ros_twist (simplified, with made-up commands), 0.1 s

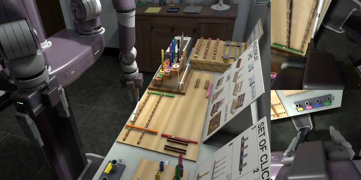R 248 -342 1095, 0 0 -100, 0 -100 0, 94. L 268 129 849, 3 4 -100, -98 -20 -3, 16. Base. Camera 612 -634 1459, -33 76 -56, 93 35 -8

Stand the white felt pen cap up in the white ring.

right_twist: {linear: {x: 0.009, y: -0.001, z: -0.003}, angular: {x: 0.00, y: 0.00, z: 0.00}}
right_gripper: {position: 0.094}
left_twist: {linear: {x: 0.027, y: -0.073, z: -0.002}, angular: {x: 0.35, y: 0.08, z: -0.14}}
left_gripper: {position: 0.016}
cmd_vel: {linear: {x: 0.000, y: 0.000}, angular: {z: 0.00}}
